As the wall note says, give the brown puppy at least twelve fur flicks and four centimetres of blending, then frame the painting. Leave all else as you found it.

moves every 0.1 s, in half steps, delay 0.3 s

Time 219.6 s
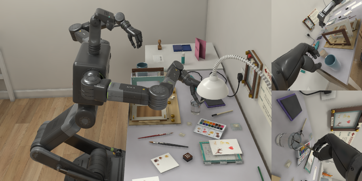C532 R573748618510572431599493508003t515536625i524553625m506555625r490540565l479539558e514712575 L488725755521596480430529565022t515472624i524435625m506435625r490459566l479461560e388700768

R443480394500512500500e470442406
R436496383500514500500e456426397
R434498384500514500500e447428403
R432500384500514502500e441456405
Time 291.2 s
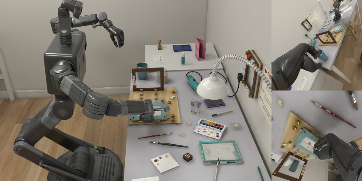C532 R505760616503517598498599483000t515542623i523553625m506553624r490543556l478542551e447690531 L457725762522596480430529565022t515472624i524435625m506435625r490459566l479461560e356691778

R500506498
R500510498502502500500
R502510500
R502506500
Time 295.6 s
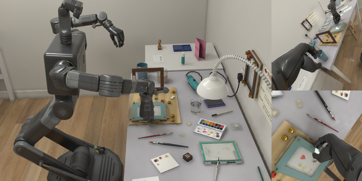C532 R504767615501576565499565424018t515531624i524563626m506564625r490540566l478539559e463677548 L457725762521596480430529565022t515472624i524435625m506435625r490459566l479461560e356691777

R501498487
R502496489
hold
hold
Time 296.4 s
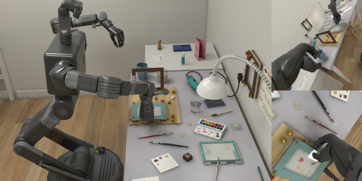C532 R504767612501576565499565424017t515531624i524563626m506563625r490540566l478539559e461678546 L457725762522596480430529565022t515472624i524435625m506435625r490459566l479461560e356691777

R517468486498452484500 L610490477506446519500
R519480485497444480500e487492489 L601492475508448517500
R517486486497444478500 L589492469505446513500
R516488488497444478500 L580494463505444511500
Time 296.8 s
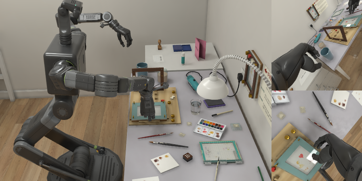C532 R505760611498577564508564423026t514527624i524567626m506568625r490540566l478539559e459674544 L469725760516598487415521548022t515472624i524435625m506435625r490459566l479461560e368681783

R516488488497444480500 L575494458505440511500
R517486486497436478500e483504481 L570498439504432509500
R521486483496426472500e481504482 L563500418502420508500e692588480
R522484481495420470500e481506480 L548500399501412506500e706558448
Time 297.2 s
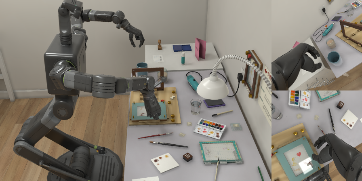C532 R508756608483580557550557435027t514526624i524568626m506568625r490540566l478539559e456674541 L490724754506600496401506509022t515472624i524435625m506435625r490459566l479461560e392681789

R521482483497420470500e481510480 L533498386503412503500e703528418
R515486484496432474500 L517502394504426501500e665496415
R509488488497446480500 L507500414504444499500e613450431
R504490493498456484500 L502500436502454500500e575410444
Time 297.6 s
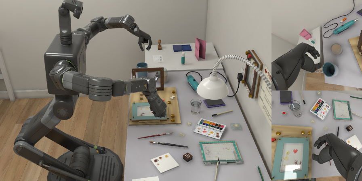C532 R512754605472586543585543469027t514526624i524568626m506568625r490540566l478539559e452675537 L503725739500600498410499456022t515472624i524435625m506435625r490459566l479461560e429697785

R507488494498460484500 L501500442500456500500e562404440
R510488491497450480500 L505504425500444502500e574406413
R513488487497432476500 L510508399500428502500e588406373
R516486482495420470500 L510506393500424500500e580422358
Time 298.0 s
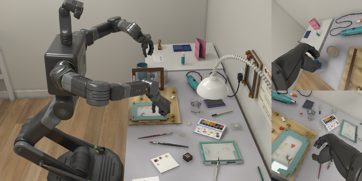C532 R515752601471591529596529507027t514526624i524568626m506568625r490540566l478539559e450677534 L506726720500600500438500422022t515472624i524435625m506435625r490459566l479461560e455689770

R516484480495416468500 L508502408500436500500e552442379
R514480482495414468500 L501500442500458500500e528468424
R513482487495414468500 L497500478e511488467
R512484491496424472500
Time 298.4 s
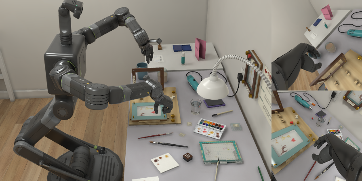C532 R518750599475595516590516541027t514526624i524568626m506568625r490540566l478539559e449681533 L507727704500600500473500404022t515472624i524435625m506435625r490459566l479461560e470670747

R510488491497440478500
R506490492498462484500
R501496496498482492500
hold
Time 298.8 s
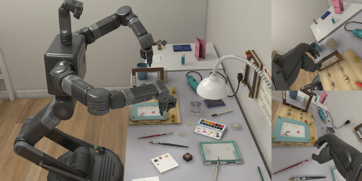C532 R522747594493600502547502588027t514526624i524568626m506568625r490540566l478539559e450687533 L507727694500600501498501400022t515472624i524435625m506435625r490459566l479461560e474666737

hold
hold
hold
L499498502
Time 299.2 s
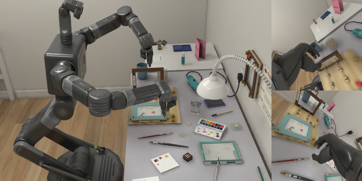C532 R524746593500600500531500595027t514526624i524568626m506568625r490540566l478539559e451688534 L508727694500600500498500400022t515472624i524435625m506435625r490459566l479461560e474666737

R497496503 L497496505
hold
hold
hold
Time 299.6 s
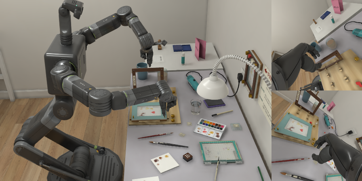C532 R524746593500600500531500595027t514526624i524568626m506568625r490540566l478539559e451688534 L508727694500600500498500400022t515472624i524435625m506435625r490459566l479461560e474666737

hold
hold
hold
L500522500t500499500e504498489
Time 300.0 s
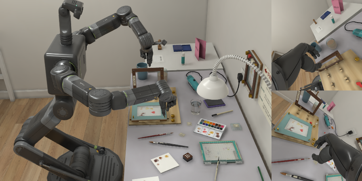C532 R523746593500600500531500595027t514526624i524568626m506568625r490540566l478539559e451688534 L507727694500600500498500400022t515472624i524435625m506435625r490459566l479461560e473666737

L501542498e505496485
L500548500502500500500e506494480
L498536500e504490481
L498520500
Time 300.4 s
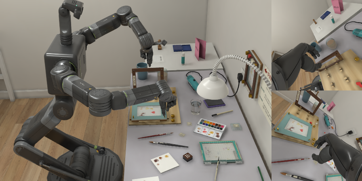C532 R523746593500600500531500595027t514526624i524568626m506568625r490540566l478539559e451688534 L507727694500600500498500400022t515472624i524435625m506435625r490459566l479461560e474665737

hold
hold
Lt500497500i500503500m500503500
Lt500495500i500505500m500505500
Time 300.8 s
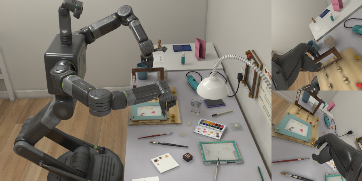C532 R524746593500600500531500595027t514526624i524568626m506568625r490540566l478539559e451688534 L508737694500600501498501400021t515471625i524435625m506435625r490459566l479461560e474664733

Lt500495500i500505500m500505500
Lt500495500i500505500m500505500
Lt500495500i500505500m500505500
Lt500495500i500506500m500505500
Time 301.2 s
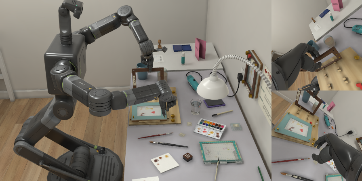C532 R523746593500600500531500595027t514526624i524568626m506568625r490540566l478539559e451688534 L508737694500600501498501400016t515469625i524437626m506438626r490459566l479461560e474664733

Lt500499500i500506500
Lt500492497i499504498m500504498
Lt503474489i497511495m500511494r500500497l500500498
Lt505460478i496517491m499517489l500500497
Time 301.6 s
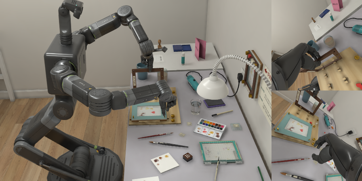C532 R523746593500600500531500595027t514526624i524568626m506568625r490540566l478539559e451688534 L508737694500600501498501400006t515464625i524443626m506443626r490459566l479461560e474664733

Lt506458475i496520490m498519488r500500497
Li496521490m498520488r500500497l501500497
hold
Lr500500497l501499498
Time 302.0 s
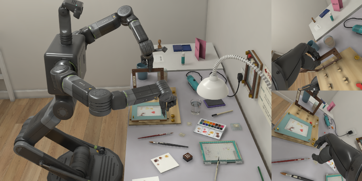C532 R523746593500600500531500595027t514526624i524568626m506568625r490540566l478539559e451688534 L508737694500600501498501400002t515462624i523445625m507445625r490459564l479461558e474664733

Li497521489r500500497l500500498
hold
Lr499499497l500500498
hold
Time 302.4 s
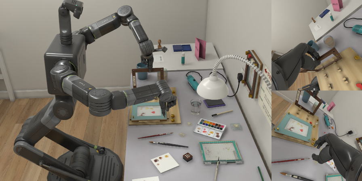C532 R523746593500600500531500595027t514526624i524568626m506568625r490540566l478539559e451688534 L508737694500600501498501400001t515461624i522445625m506445625r491460561l480461555e474664733

L496498501
Lr500499499l500499499
hold
hold
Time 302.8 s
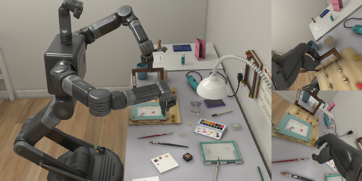C532 R523746593500600500531500595027t514526624i524568626m506568625r490540566l478539559e451688534 L508737694500600501497501400001t515461624i522445625m506445625r490459558l479460553e474664733

L499488502r500499499l500499499e498492499
L499476502e492474494
L498454500e482450492
L497440497494500499500e475440491
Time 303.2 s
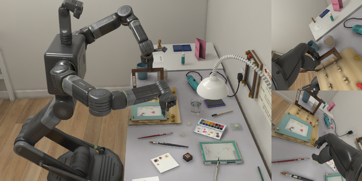C532 R523746593500600500531500595027t514526624i524568626m506568625r490540566l478539559e451688534 L508737694500600501497501400001t515461624i522445625m506445625r490458557l479460552e474664733

L497456480469498499500e471460525
L498482466443498501500
L498502457426500501500
L497510453422502501500
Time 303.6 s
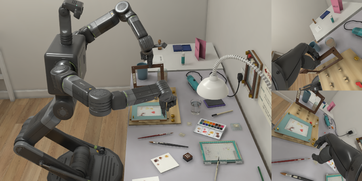C532 R523746593500600500531500595027t514526624i524568626m506568625r490540566l478539559e451688534 L508729693500600500497500400001t515461624i522444625m506445625r490457556l478459551e471655732

L496524446422500501500
L496538437424500501500t505460477e486572565
L496562431428500500500e493590551
L497582427428500500500e497612542
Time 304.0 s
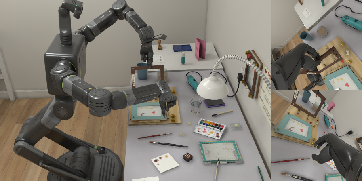C532 R523746593500600500531500595027t514526624i524568626m506568625r490540566l478539559e451688534 L507728683499589455498455411001t516461624i522444625m506445625r490457556l478459551e466660747

L497596425430500500500
L497594427434500499500
L496580437445498500500
L496562454457498500500
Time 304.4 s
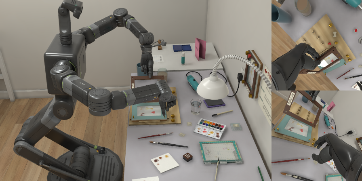C532 R523746593500600500531500595027t514526624i524568626m506568625r490540566l478539559e451688534 L507739667498555416499416445001t515461624i522444625m506445625r490457556l478459551e465678758

L496534474475500500500
L498514490
hold
hold
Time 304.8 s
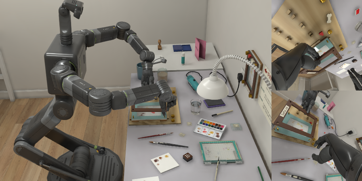C532 R524746593500600500531500595027t514526624i524568626m506568625r490540566l478539559e451688534 L507754653498518402500402482001t515461624i522444625m506445625r490457556l478459551e465700759

hold
hold
hold
hold
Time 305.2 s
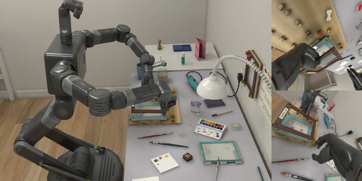C532 R523746593500600500531500595027t514526624i524568626m506568625r490540566l478539559e451688534 L507755652498514401500401486001t515461624i522444625m506445625r490457556l478459551e465703758

hold
L497510503499500494500
L497520507498502490500
L498522509498502492500t504461477
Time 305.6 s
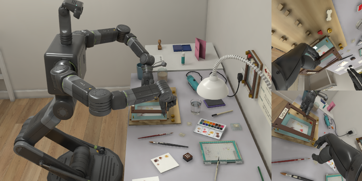C532 R523746593500600500531500595027t514526624i524568626m506568625r490540566l478539559e451688534 L507756652498514401500401486001t515461624i522444625m506445625r490457556l478459551e465703758

L501514506501502494500
L499508502
hold
hold
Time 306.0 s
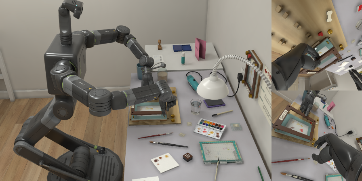C532 R523746593500600500531500595027t514526624i524568626m506568625r490540566l478539559e451688534 L507759653497514401495401486001t515461624i522444625m506445625r490457556l478459551e464705759

hold
hold
hold
hold
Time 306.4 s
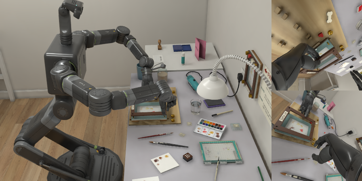C532 R523746593500600500531500595027t514526624i524568626m506568625r490540566l478539559e451688534 L507760653497514401494401486001t515461624i522444625m506445625r490457556l478459551e464705759

L500502502
L500508502
L500508502499500502500
L500504502
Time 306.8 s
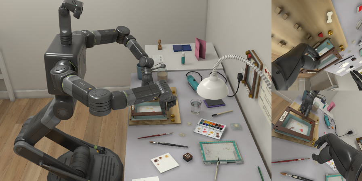C532 R523746593500600500531500595027t514526624i524568626m506568625r490540566l478539559e451688534 L507760653497514401494401486001t515461624i522444625m506445625r490457556l478459551e464705759

hold
L496500501
L496500501
L496502499
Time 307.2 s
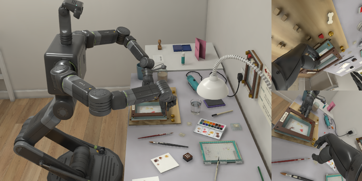C532 R523746593500600500531500595027t514526624i524568626m506568625r490540566l478539559e451688534 L507762653497514401495401486001t515461624i522444625m506445625r490457556l478459551e464707759

hold
L500500500
L500500502
L499500502
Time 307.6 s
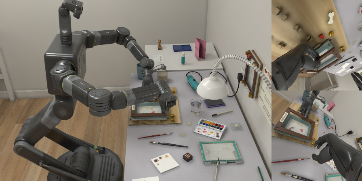C532 R523746593500600500531500595027t514526624i524568626m506568625r490540566l478539559e451688534 L507763653497514401495401486001t515461624i522444625m506445625r490457556l478459551e464707759

L498500500
L498500500
L498500500
hold
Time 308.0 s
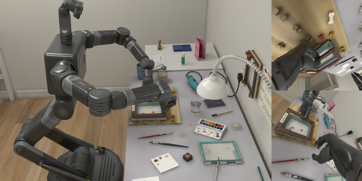C532 R523746593500600500531500595027t514526624i524568626m506568625r490540566l478539559e451688534 L507763653497514401495401486001t515461624i522444625m506445625r490457556l478459551e464707758

hold
hold
hold
hold
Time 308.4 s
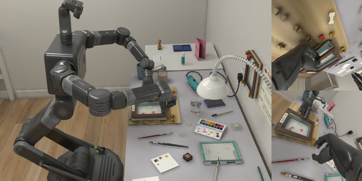C532 R523746593500600500531500595027t514526624i524568626m506568625r490540566l478539559e451688534 L507764653497514401495401486001t515461624i522444625m506445625r490457556l478459551e464708758

L498498500502500500500
L498498499506500501500t502469485i498517493m499516491
L495488489522498505500t500489496i500506498m500506497e529456475
L496480481537496508500t500501500i500499500m500499500e547426454
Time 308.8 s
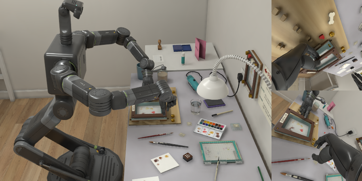C532 R523746593500600500531500595027t514526624i524568626m506568625r490540566l478539559e451688534 L507764653497514401495401486001t515461624i522444625m506445625r490457556l478459551e464708758

L497482480548496505500t500501500m500499500
L498496482552498502500t500501500i499498500m500499500
L499500488553500500500t501501500i499498500m500498500
L498502492551500500500t501506500i500494500m500495500r500501501l500501501
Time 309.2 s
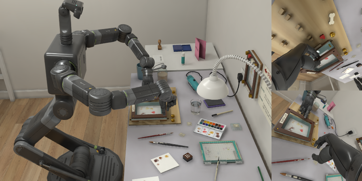C532 R524746594500600500531500595027t514526624i524568626m506568625r490540566l478539559e451688534 L507762652498528404498404472004t514463624i523444625m506444625r490457556l478459551e468699754

L499502496545500500500t501509500i501491500m500491499r500503503l501502503
L500504498539500499500t500507500m500493499r500502506l501501505
L499502502529500500500m500497500l500501503
L497502507516500498500i501499500r500500503l500500502e506484472
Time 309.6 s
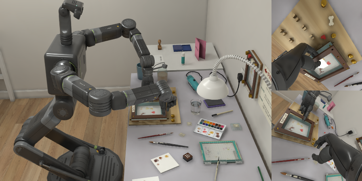C532 R523746593500600500531500595027t514526624i524568626m506568625r490540566l478539559e451688534 L507764650498561421499421439010t515466624i522440626m506440626r490458556l478459551e477687739

L498500509506500499500r500500502l500500502
L498500509r500500502
L498502509r500500502l500500502
L498502509r500500502
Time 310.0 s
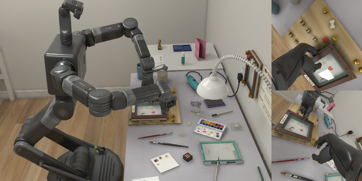C532 R523746593500600500531500595027t514526624i524568626m506568625r490540566l478539559e451688534 L507765650499576435498435424024t515472624i523432626m506434625r490460562l478461555e480682729

L498502509r500500502l500500502
L498502511
L499500513l501500501
L499498515
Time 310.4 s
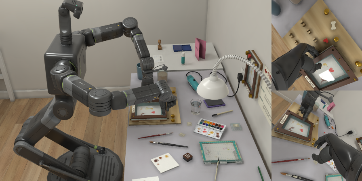C532 R523746593500600500531500595027t514526624i524568626m506568625r490540566l478539559e451688534 L507766652499577436498436424024t515473624i524433625m506434626r490460564l478461558e480682729

hold
Li500501500
hold
hold
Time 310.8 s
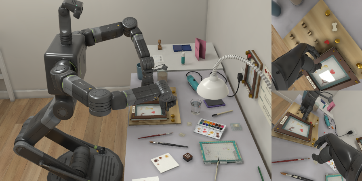C532 R523746593500600500531500595027t514526624i524568626m506568625r490540566l478539559e451688534 L507766654499576436498436424024t515473624i524433625m506434625r490460566l479461559e479682731

L498464511
L496432526
L493426557496500501500
L489442587490502502500e455476590
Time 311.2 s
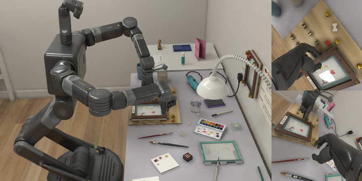C532 R523746593500600500531500595027t514526624i524568626m506568625r490540566l478539559e451688534 L507766654499577436498436424023t515473624i524434625m506434625r490460566l479461559e479682731

L489454611486504501500e437484611
L485464621486504501500
L483468623486504501500
L485466622486504501500
